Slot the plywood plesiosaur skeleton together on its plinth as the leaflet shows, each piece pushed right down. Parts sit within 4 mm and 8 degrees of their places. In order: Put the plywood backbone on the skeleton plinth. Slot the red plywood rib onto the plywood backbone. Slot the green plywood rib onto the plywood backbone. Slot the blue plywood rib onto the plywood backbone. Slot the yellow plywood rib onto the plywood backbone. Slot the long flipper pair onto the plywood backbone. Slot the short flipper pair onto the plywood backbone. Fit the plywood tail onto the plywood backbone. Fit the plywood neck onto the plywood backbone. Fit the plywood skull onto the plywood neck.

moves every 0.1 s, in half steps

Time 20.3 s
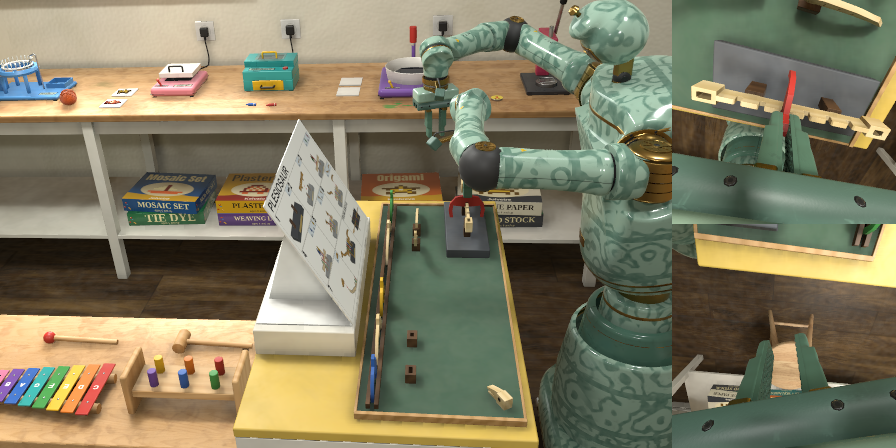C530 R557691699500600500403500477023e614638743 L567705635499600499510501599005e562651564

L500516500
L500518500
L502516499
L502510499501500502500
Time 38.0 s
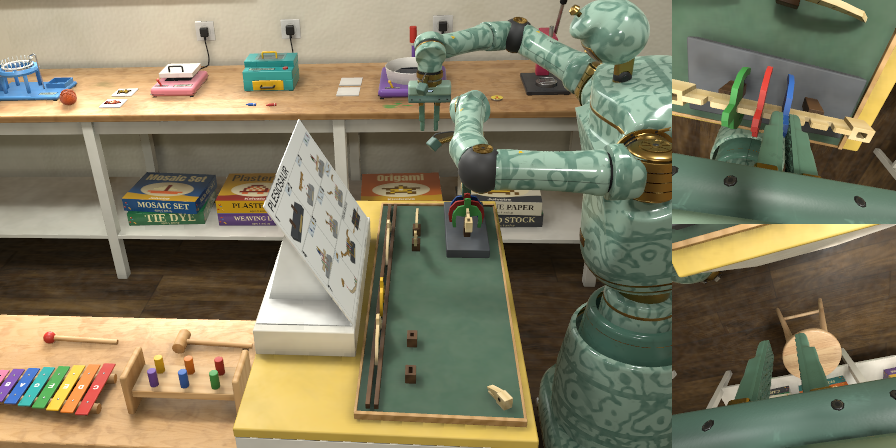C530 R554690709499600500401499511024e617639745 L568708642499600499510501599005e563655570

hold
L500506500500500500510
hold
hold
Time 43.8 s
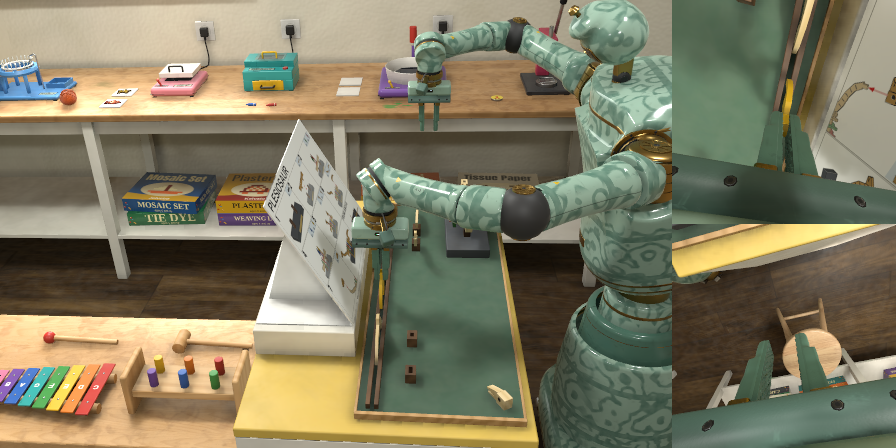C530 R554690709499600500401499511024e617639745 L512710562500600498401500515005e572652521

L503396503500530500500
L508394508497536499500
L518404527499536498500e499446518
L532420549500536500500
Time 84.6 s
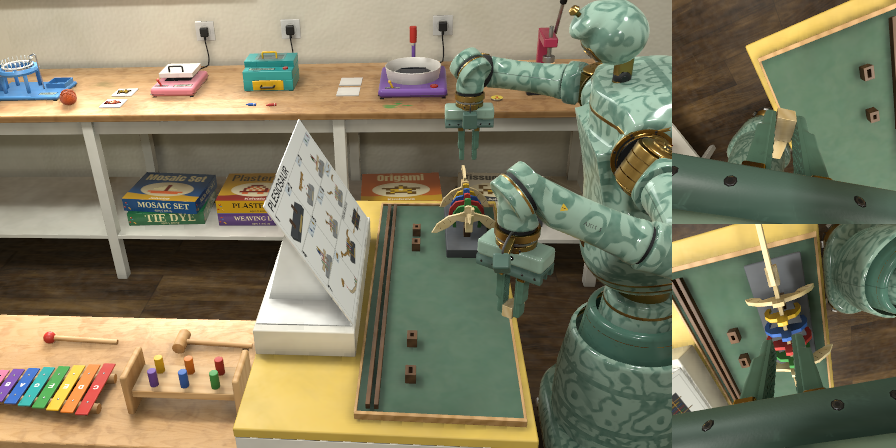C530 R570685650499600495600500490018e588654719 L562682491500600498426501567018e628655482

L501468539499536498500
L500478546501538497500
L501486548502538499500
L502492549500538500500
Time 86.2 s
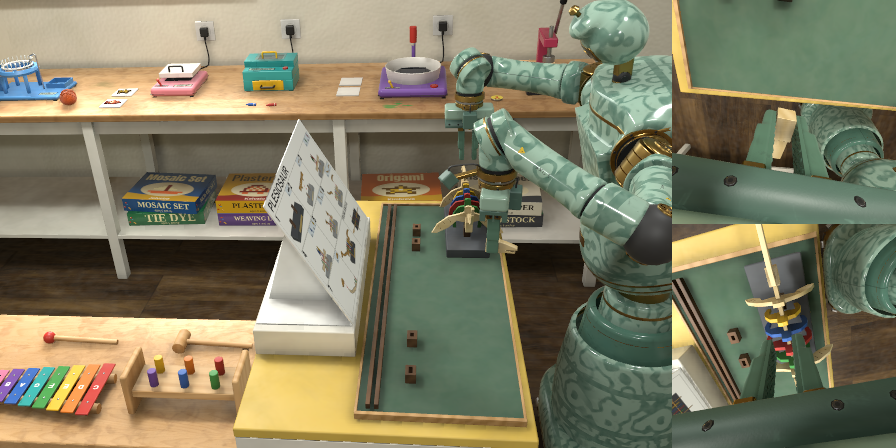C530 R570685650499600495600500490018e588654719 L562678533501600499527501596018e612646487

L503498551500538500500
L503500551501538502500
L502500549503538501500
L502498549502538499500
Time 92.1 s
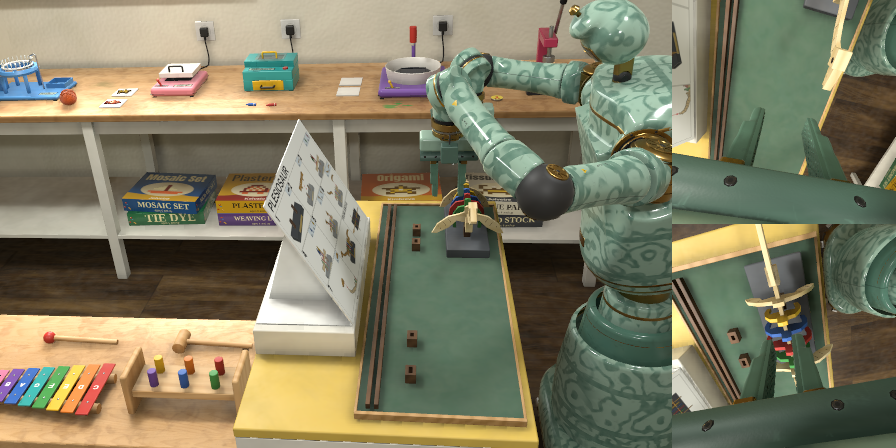C530 R570685650499600495600500490018e588654719 L546672575500600500600500491040e578640514

L492494492
L499498498498500501500
hold
hold
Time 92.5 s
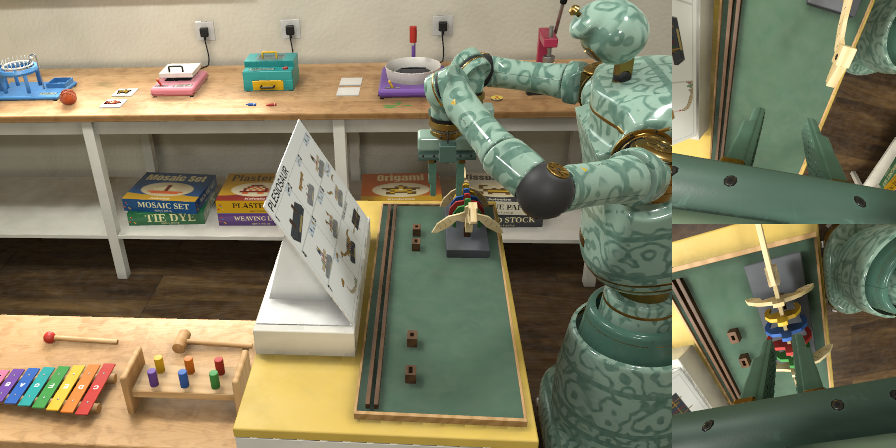C530 R570685650499600495600500490018e588654719 L545671574500600499600500491040e578640514

hold
hold
hold
hold
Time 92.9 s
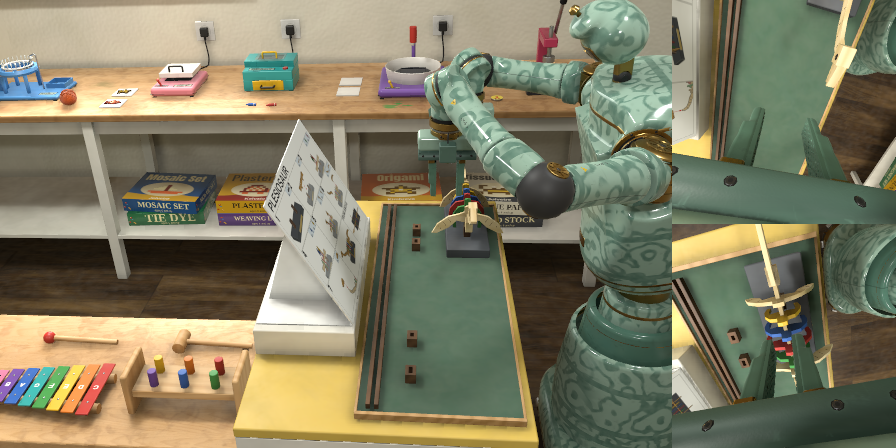C530 R570685650499600495600500490018e588654719 L546671574500600499600500491040e578639514

hold
hold
hold
hold
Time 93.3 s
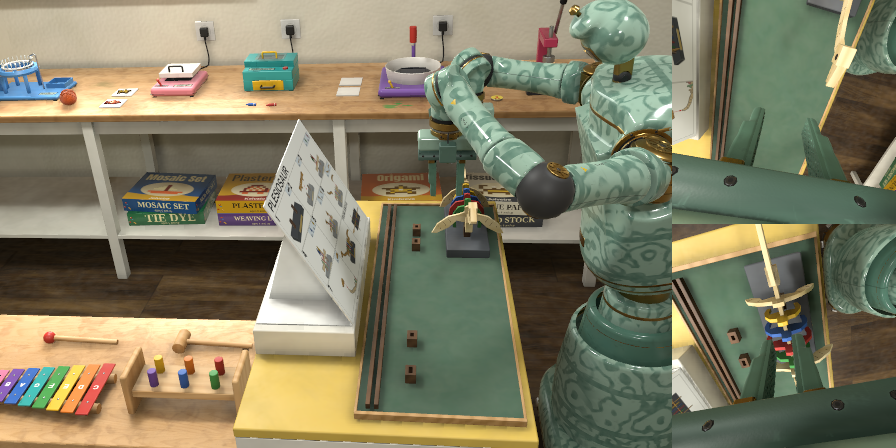C530 R570685650499600495600500490018e588654719 L546671574500600499600500491040e578639514

done
